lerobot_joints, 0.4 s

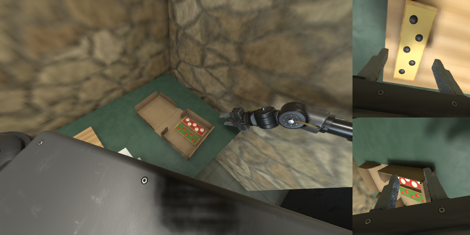R joints 79 43 -107 107 -28 -9 -11, 535 -137 114, 27 58 -77, -32 -69 -64, 44. L joints 89 124 -118 105 -62 -7 -52, 66 668 74, 0 0 -100, 86 -52 0, 77. Torso joints 779. Base. Head 17 57. Camera 118 21 681, 52 16 -84, 29 -96 0
{"right_j1.pos": 79.3, "right_j2.pos": 43.2, "right_j3.pos": -107.1, "right_j4.pos": 107.2, "right_j5.pos": -28.0, "right_j6.pos": -9.5, "right_j7.pos": -11.5, "right_grip.pos": 40, "left_j1.pos": 89.0, "left_j2.pos": 124.4, "left_j3.pos": -118.3, "left_j4.pos": 105.5, "left_j5.pos": -61.8, "left_j6.pos": -6.8, "left_j7.pos": -51.9, "left_grip.pos": 70, "t1.pos": 779.1, "forward.pos": 0.0, "left.pos": 0.0, "turn_left.pos": 0.0, "pan.pos": 17.1, "tilt.pos": 57.1}

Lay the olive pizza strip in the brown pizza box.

{"right_j1.pos": 79.3, "right_j2.pos": 43.2, "right_j3.pos": -107.1, "right_j4.pos": 107.2, "right_j5.pos": -28.0, "right_j6.pos": -9.4, "right_j7.pos": -11.5, "right_grip.pos": 40, "left_j1.pos": 88.9, "left_j2.pos": 124.4, "left_j3.pos": -118.2, "left_j4.pos": 105.8, "left_j5.pos": -61.9, "left_j6.pos": -7.2, "left_j7.pos": -51.6, "left_grip.pos": 66, "t1.pos": 779.1, "forward.pos": -0.2, "left.pos": 0.0, "turn_left.pos": 0.0, "pan.pos": 17.0, "tilt.pos": 57.1}
